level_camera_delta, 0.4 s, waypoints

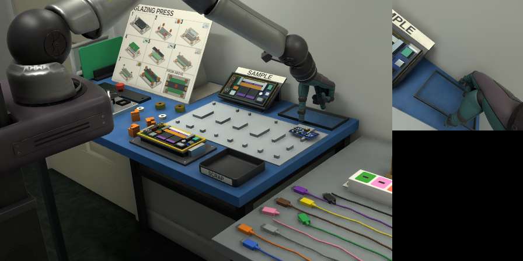R 273 600 1367, 0 100 0, 71 0 71, 62, tips 15 -6 124, 15 99 126, 6 43 74, -10 40 66, -21 39 59. Base. Camera 617, -3 42 91, 100 8 0

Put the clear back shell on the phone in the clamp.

R501512500500500500501t500500500i500500500m500500500r500500499l500500500
